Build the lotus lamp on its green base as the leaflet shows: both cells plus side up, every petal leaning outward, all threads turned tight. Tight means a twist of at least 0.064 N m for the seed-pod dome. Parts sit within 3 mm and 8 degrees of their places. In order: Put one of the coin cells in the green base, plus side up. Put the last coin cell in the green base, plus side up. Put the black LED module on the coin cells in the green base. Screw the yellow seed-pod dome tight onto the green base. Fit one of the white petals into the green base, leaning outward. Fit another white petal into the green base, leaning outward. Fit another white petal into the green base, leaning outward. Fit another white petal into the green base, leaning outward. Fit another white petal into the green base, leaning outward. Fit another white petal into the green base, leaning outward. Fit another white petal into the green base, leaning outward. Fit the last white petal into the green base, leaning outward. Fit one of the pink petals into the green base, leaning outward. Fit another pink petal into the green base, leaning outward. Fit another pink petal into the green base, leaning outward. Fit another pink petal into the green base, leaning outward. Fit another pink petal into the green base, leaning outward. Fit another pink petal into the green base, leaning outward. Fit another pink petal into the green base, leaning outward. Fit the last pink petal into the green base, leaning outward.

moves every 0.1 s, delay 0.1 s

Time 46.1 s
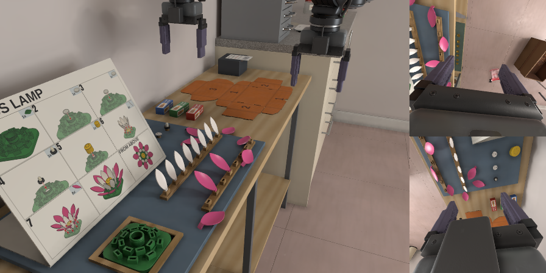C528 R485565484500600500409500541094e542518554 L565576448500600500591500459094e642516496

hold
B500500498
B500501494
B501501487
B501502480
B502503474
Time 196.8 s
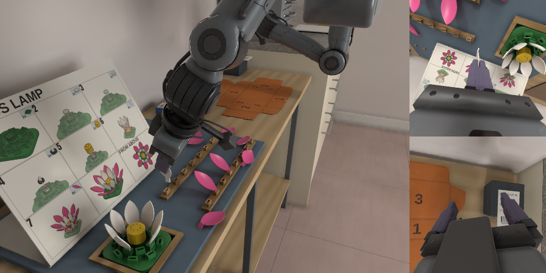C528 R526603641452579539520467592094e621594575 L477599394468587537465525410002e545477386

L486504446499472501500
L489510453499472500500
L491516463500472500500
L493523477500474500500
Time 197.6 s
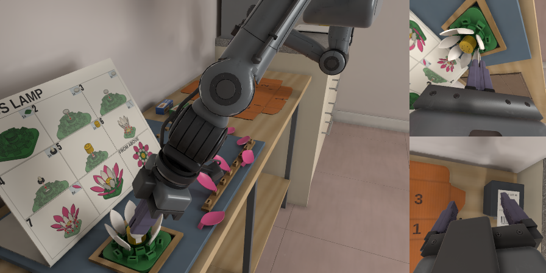C528 R526603641452579539520467592094e621594575 L470610364451587506532525409002e546490382

hold
hold
hold
L500501499
L501502499
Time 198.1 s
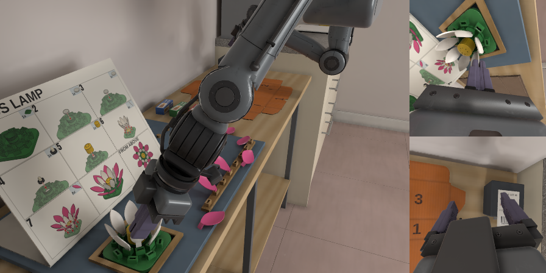C528 R526603641452579539520467592094e621594575 L470613364451587505534525409002e545491382

L501504500
L500505500
L500505500
L499505500
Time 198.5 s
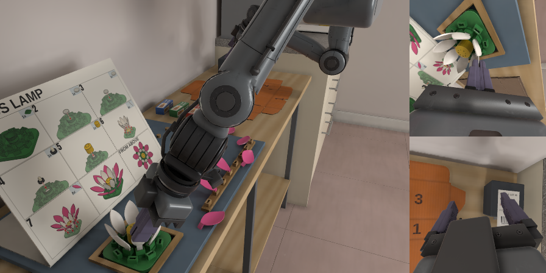C528 R526603641452579539520467592094e621594575 L470614364451587506534525409002e545492382

L499505501
L500503501
L500502500
hold
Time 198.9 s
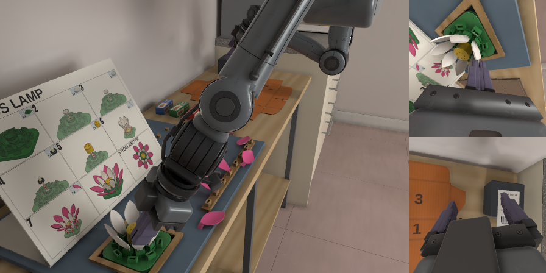C528 R526603641452579539520467592094e621594575 L470616364451587505534525409002e544493382

hold
L500501501499499500522
hold
L499501500500500500500
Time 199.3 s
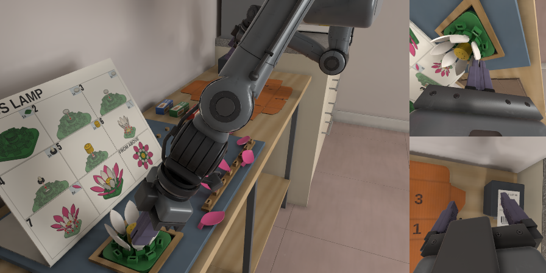C528 R526603641452579539520467592094e621594575 L470616364451587505535524409002e544493382

hold
L500500500
hold
L500498500
L501492498
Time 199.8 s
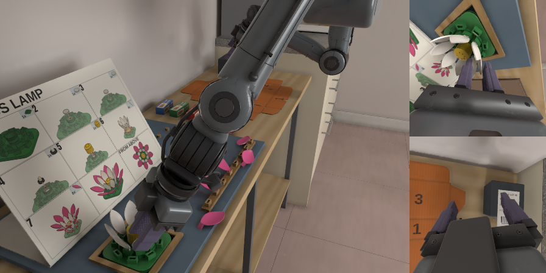C528 R526603641452579539520467592094e621594575 L470616364451587505534525409024e543494382

L502486497
L503484501500502499500
L505486507500503497522
L509488518500506495500
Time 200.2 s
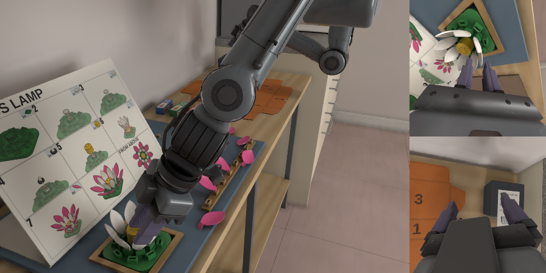C528 R526603641452579539520467592094e621594575 L471611363451587505534524409024e546490382

L513490527500510493500
L516494535499514490500
L518497540497518487500
L520502543496522485500
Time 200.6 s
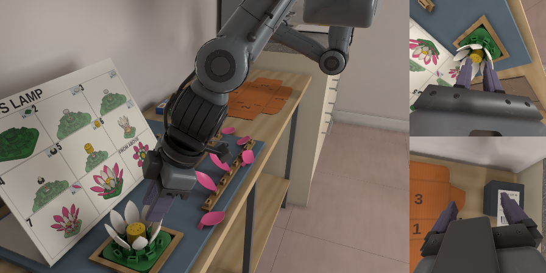C528 R526603641452579539520467592094e621594575 L476607374462592511523520405034e547483384

L521506543495524485500
L522507544494523486500
L522508545493520488500
L521510544493518490500
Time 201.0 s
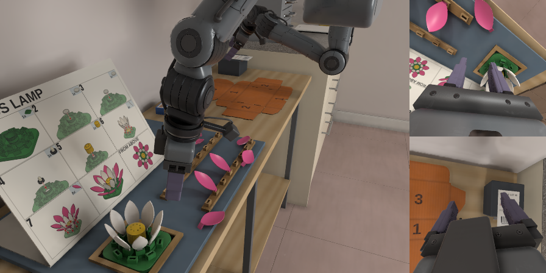C528 R526603641452579539520467592094e621594575 L484608391484598512496512401046e540479387

L520513541493517491500
L517514535493515493500
L514514529494512495500
L510511521496508496500
